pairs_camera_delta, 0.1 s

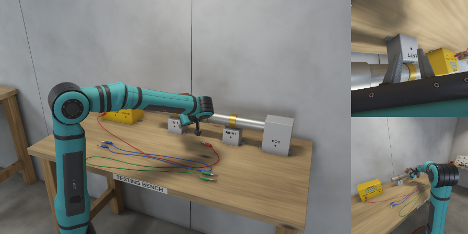R 42 39 1488, -34 36 87, -88 22 -43, 30. Camera 761, -1 -91 -42

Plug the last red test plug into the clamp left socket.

position x=+64 y=+19 z=-25 rotation rx=-0.7 ry=-7.3 rz=-3.3
